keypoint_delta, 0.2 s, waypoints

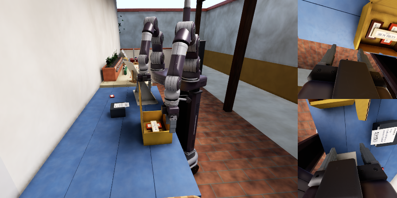R -40 371 1055, 0 100 -2, -98 0 -20, 76. L 102 417 639, 0 100 1, -12 -1 99, 69. Base. Camera 1344, -1 39 92, 100 1 0

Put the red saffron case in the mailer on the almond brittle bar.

R446512530497501505498498502 L500500500500500500500500500 B500500500
